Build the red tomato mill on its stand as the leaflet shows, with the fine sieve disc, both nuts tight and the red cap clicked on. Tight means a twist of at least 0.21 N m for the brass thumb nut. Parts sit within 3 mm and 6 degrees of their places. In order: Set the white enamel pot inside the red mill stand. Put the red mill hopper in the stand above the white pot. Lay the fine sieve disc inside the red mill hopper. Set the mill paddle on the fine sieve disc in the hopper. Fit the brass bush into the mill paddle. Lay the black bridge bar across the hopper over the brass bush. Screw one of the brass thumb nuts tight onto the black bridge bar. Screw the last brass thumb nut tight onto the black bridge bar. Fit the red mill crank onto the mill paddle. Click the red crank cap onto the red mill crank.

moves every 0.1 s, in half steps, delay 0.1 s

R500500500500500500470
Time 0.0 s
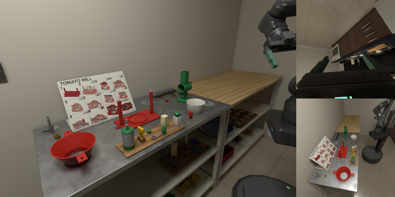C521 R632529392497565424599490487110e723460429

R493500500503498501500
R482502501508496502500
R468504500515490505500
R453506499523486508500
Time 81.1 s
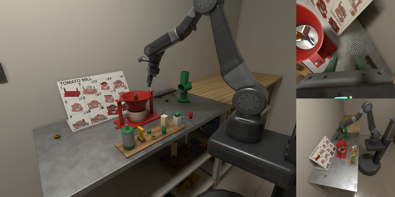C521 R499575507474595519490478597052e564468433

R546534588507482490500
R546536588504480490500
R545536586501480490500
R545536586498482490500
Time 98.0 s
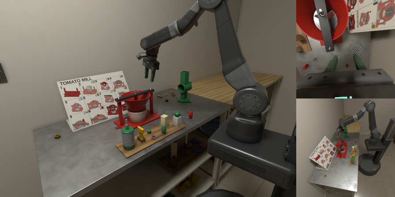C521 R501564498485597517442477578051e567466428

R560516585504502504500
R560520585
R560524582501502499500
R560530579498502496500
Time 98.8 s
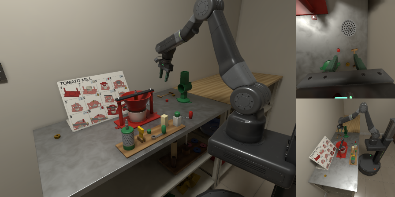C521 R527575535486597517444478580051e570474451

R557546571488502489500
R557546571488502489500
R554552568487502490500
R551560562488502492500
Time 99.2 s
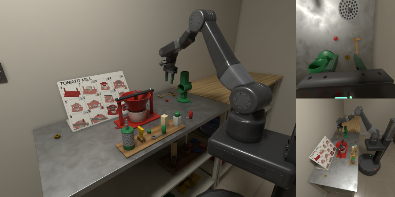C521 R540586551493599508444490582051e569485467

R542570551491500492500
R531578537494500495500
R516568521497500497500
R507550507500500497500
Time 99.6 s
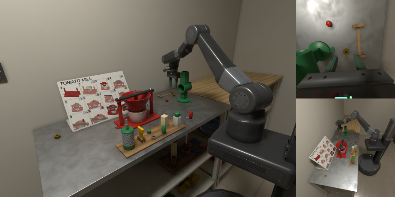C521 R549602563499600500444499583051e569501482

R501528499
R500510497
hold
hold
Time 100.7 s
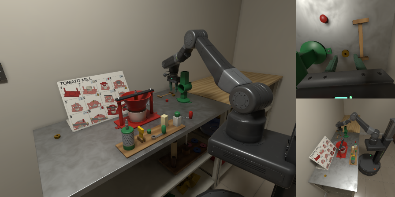C521 R550609564500600500444500583051e568505485

R501500499500506500500
R501504499500510500500
R503506497500514500500
R501510496501516501500
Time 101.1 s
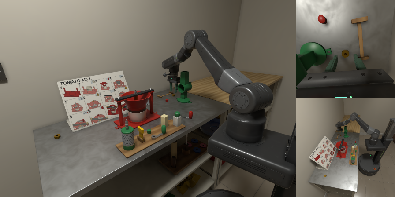C521 R550610564500600500448500585051e568505485

R501526496501512501500
R501538499500508500500
R501536499
R500524497
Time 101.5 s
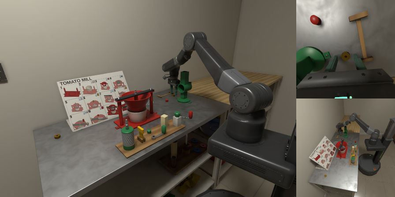C521 R550616564500600500455500590051e567508487

R500512497
hold
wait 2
R500498497500500500460
R500498497500500500460
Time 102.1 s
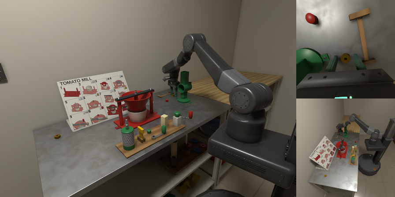C521 R550619564500600500455500590051e567510488

R500498497500500500460
hold
hold
R500498497500500500464
hold
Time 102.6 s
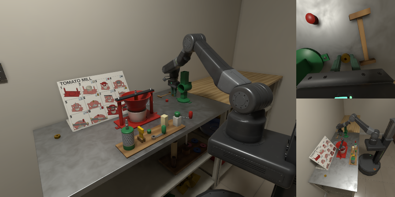C521 R550619564500600499455500590028e567510488

hold
R500488497
R497472494
R485454481
R471442458500496500500
R456438442
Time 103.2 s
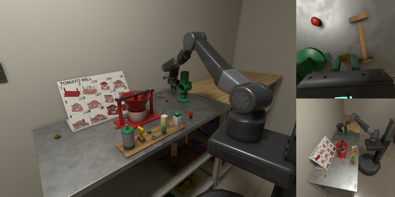C521 R549614563500600499456500590028e567506485

R449438432500496500500
R447438431500494500500
R447436431500494500500
R447436431500496500500
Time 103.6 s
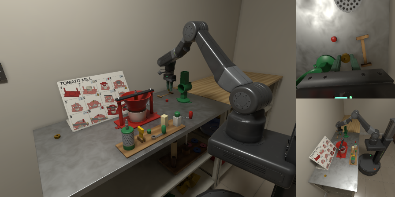C521 R538600549500600500452500588028e564494473

R447438431500496500500
R447440431500496500500
R447440431499494501500
R447442428497494500500
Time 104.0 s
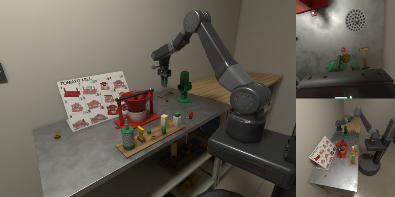C521 R526587534500600501449499586028e561483460

R446444427500496500500
R443448427500496500500
R441450425499494501500
R443456424499494501500
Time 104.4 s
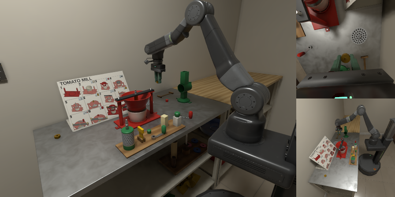C521 R514575519500600500446500584028e560477448

R441460422500494500500
R440464421500494500500
R438468420500494500500
R438474420
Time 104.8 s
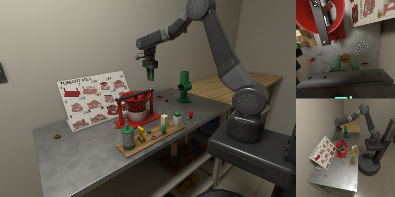C521 R500566502500600500442500581028e558473437

R437480418499496501500
R437484418499494501500
R438490417499494501500
R438494417500494500500
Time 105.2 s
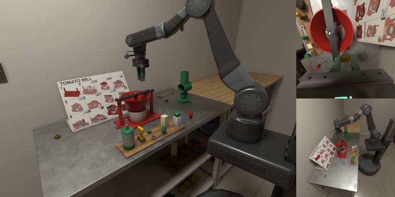C521 R486562484500600500439500579028e555472429

R437496418500494500500
R437498418499494501500
R438500417499494501500
R440502418499494501500
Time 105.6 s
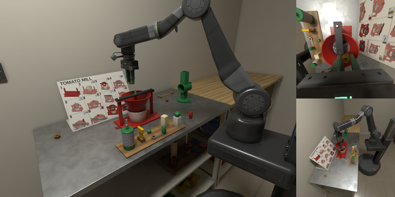C521 R471561466500600500435500576028e549474422

R441506422500494500500
R454512440500496500500
R475524465
R491522486499498501500
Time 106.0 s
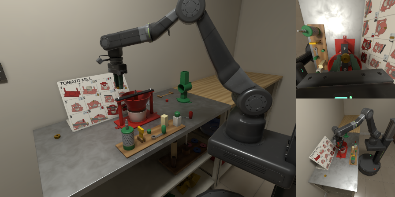C521 R459563449501600501432500574028e541478415

hold
hold
hold
R503498500
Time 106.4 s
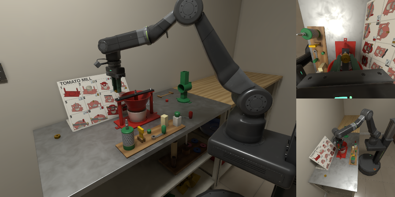C521 R457566448500600500432500573028e540479415

hold
R504498501
R506498503
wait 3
R503500500
R503504500
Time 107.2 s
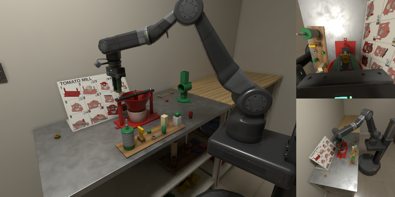C521 R457566448500600500432500573028e540478415

R503508500
R504508498
R504508498
R504508498
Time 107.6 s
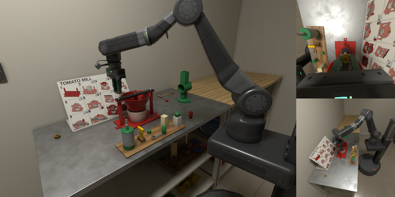C521 R457568448500600500432500573028e539479415

R503508500
R503508500
R503508500
R503508500
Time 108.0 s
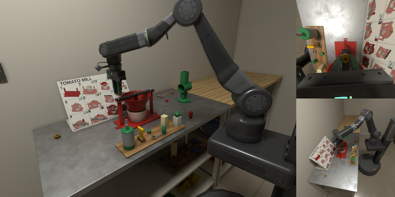C521 R458570448500600500432500573028e539479415

R503508500
R503508500
R503508500
R503506500
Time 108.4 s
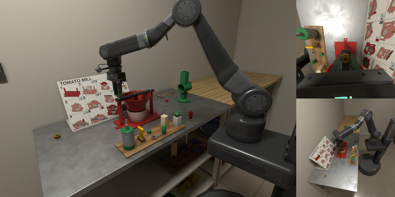C521 R458573448500600500432500573028e538480415

R503504500
R503504500
R503504500
R503504500
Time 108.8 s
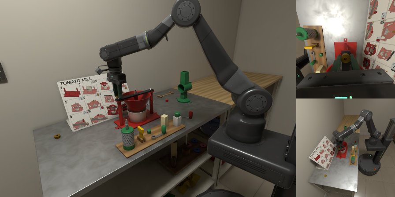C521 R458574448500600500432500573028e538480415

R503506500
hold
R503498500
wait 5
R503498500500542500500
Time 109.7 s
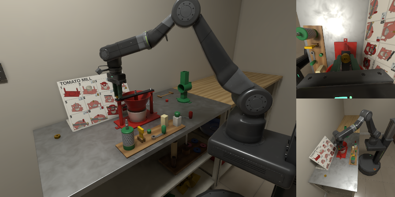C521 R458574448500600500432500573028e538480415

R503498500500584500500
R503498500499598501500
R503498500499600501500
R503498500500600500500
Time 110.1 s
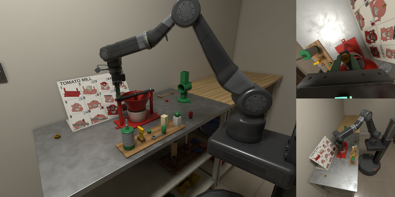C521 R458574448500600500485500599028e538480415

R503498500500600500500
R503498500499600501500
R503498500499600501500
R503498500499600501500
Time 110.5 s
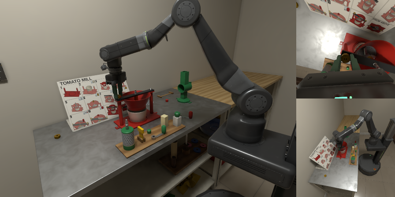C521 R458574448500600500558500582028e538480415

R503498500499600501500
R503498500499600501500
R503498500499602501500
R503498500499602501500
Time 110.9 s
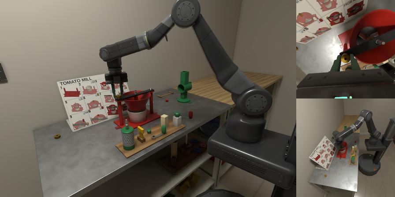C521 R458574448500600500598500519028e537480415

R503498500499600501500
R503498500499600501500
R503498500499600501500
R503498500500600503500
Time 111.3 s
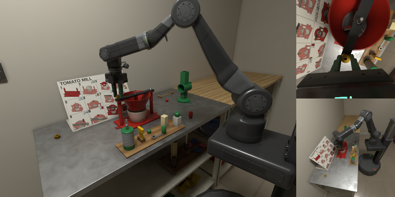C521 R458574448501600500584499445028e537480415

R503498500500600503500
R503498500500600500500
R503498500500594500500
R503498500500558500500
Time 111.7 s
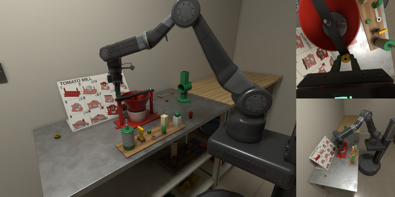C521 R458574448500600500523500403028e537480415

R503498500500520500500
hold
hold
R503500500500500500510
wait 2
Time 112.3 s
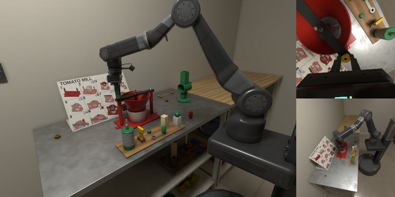C521 R458574448500600500506500400028e537480415

hold
R503498500500492500500
R503496500500454500500
R503496500500414500500
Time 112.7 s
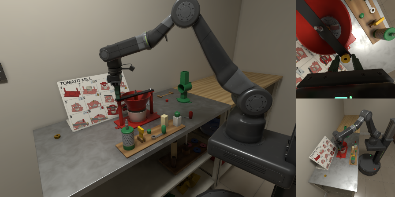C521 R458575448500600500508500400038e537481415

R503498500500396500500
R503498500500392500500
R503498500500392500500
R503498500500394500500
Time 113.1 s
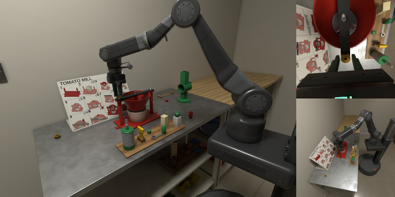C521 R458574448501600500573500431038e537481415

R503498500500394500500
R503498500500392500500
R503498500500392500500
R503498500500392500500
